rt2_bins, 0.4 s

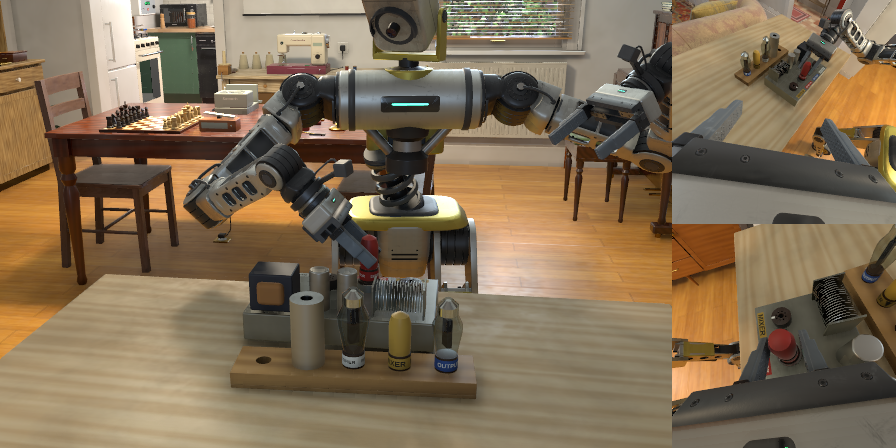R 452 -84 931, 12 72 -69, 99 -16 1, 40. L 406 256 1107, 31 -77 -56, -93 -37 0, 110. Camera 1592 -98 1355, -95 -4 -31, -3 100 -1

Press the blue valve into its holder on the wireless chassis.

0 126 120 136 129 128 127 161 128 128 128 128 128 128 0
